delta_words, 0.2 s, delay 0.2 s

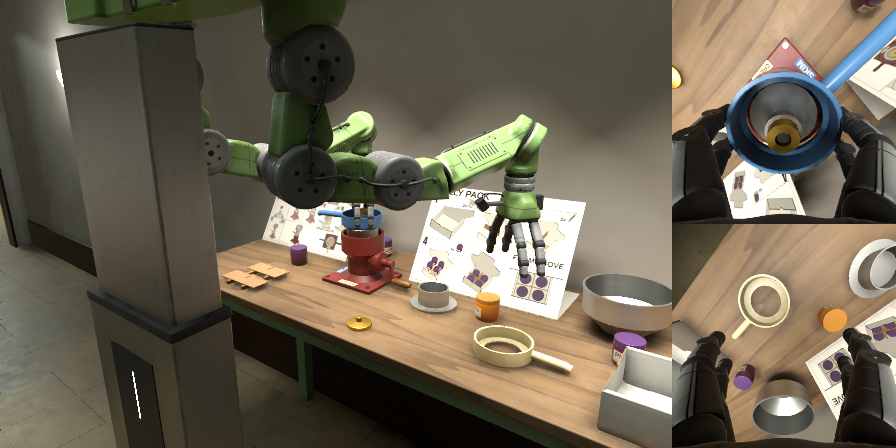R 367 364 968, 0 100 0, -14 0 99, 126, tips 18 -74 147, 18 74 147, -18 74 147, -18 -73 147. L 65 367 1357, -1 100 0, -2 0 100, 109, tips 19 63 147, 18 -62 147, -18 -61 147, -18 63 147. Base. Camera 1344, -1 27 96, 100 3 0

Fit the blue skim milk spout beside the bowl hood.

R right 0 close 1t500500500i500500500m500500500r500500500 L down 25 tipaway 0 close 15t500483502i501527501m501527502r501471502 B500500500
